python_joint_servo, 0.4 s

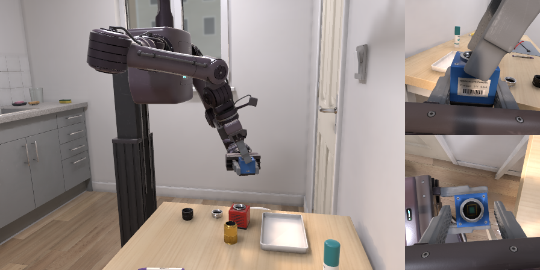R joints 77 87 -91 135 -59 -22 -64, 395 -272 925, 38 11 -92, 27 -96 0, 58. L joints 24 6 -73 76 -3 14 -156, 403 -284 883, 27 -96 0, -96 -27 0, 45. Torso joints 744. Camera 507 -1215 1187, -25 95 -20, 97 25 -3
right.servo_j([1.347, 1.511, -1.590, 2.364, -1.033, -0.385, -1.114])
right.gripper.move(0.058)
left.servo_j([0.414, 0.098, -1.266, 1.323, -0.052, 0.237, -2.731])
left.gripper.move(0.045)
torso.move(0.744)

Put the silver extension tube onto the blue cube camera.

right.servo_j([1.403, 1.659, -1.492, 2.379, -1.194, -0.239, -1.182])
left.servo_j([0.414, 0.097, -1.266, 1.323, -0.052, 0.236, -2.731])
left.gripper.move(0.035)
